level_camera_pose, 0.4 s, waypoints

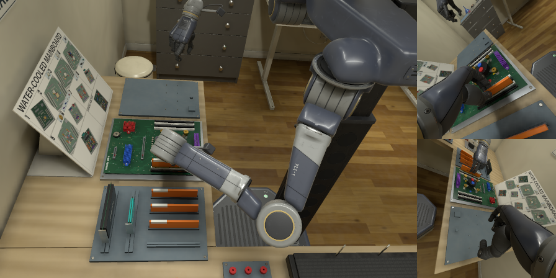R -21 663 1051, 0 100 0, -45 0 -90, 32, tips 15 15 109, 16 80 109, 6 44 74, -10 40 66, -21 39 60. L -26 770 643, -1 100 5, 5 5 -100, 0, tips 15 -42 124, 23 -56 125, 6 -56 125, -10 -43 56, -22 -42 51. Base. Camera 825, 8 72 69, 99 -10 0
R495666513500600500455500410032t500500500i500500500m500500500r500500500l500500500 L493693411499600505505505400000t500500500i500500500m500500500r500500500l500500500 B500500500

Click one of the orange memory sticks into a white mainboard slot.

L493696410501600505505505400000t510449460i495528484m497527482r500501501
